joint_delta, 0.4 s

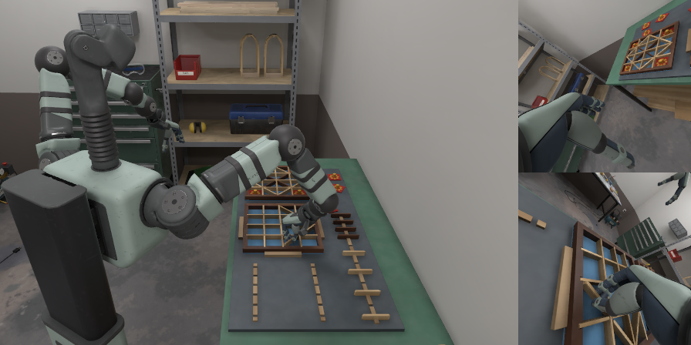R joints 122 26 -25 93 -51 -28 -90, 451 -323 42, 5 -2 -100, 21 98 -1, 2, tips 12 31 105, 20 46 105, 5 45 105, -8 35 48. L joints 161 24 27 124 35 -4 -6, 483 184 253, 0 0 -100, -100 0 0, 81, tips 13 10 103, 18 -89 104, 3 -89 105, -11 -90 102. Torso joints 709. Base. Camera -457 -706 834, 76 43 -48, 49 -87 1

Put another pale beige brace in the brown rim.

R485504506492501504498498t503523490i498490496m499490496r500500500 L500500500499500500500500 B500500500
